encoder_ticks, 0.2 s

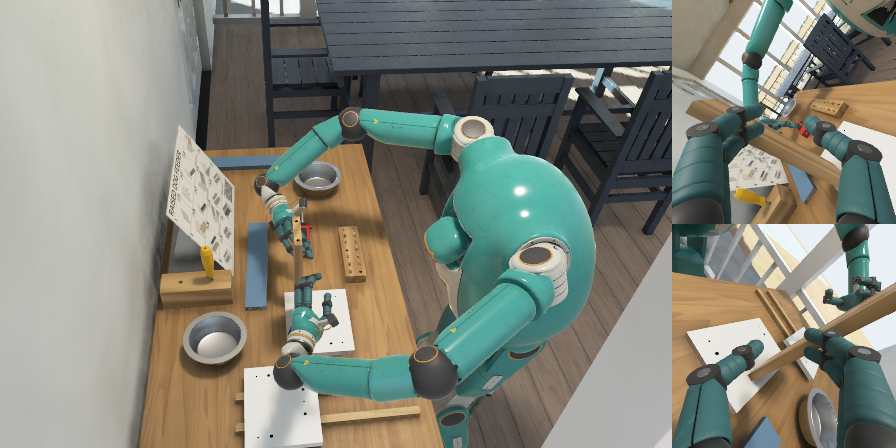R joints 90 47 -111 56 10 83 97, 491 -103 181, -38 88 -28, 51 45 73, 45, tips 0 -32 146, 12 30 147, -12 30 147. L joints 84 57 -94 71 10 81 96, 466 96 262, -35 -94 -4, -50 22 -84, 44, tips 0 31 145, 12 -31 147, -12 -30 147. Torso joints 474. Base. Camera 568 958 1283, -11 -72 -68, -99 12 4
3074,2587,780,2688,2165,2998,3151,45,0,-32,146,12,30,147,-12,30,147,3006,2701,976,2859,2167,2964,3143,44,0,31,145,12,-31,147,-12,-30,147,474,0,0,2048

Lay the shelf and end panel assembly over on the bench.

3028,2575,786,2670,2233,2994,3250,45,0,-32,146,12,30,147,-12,30,147,2999,2700,948,2863,2227,2930,3257,44,0,31,145,12,-31,147,-12,-30,147,474,0,0,2048
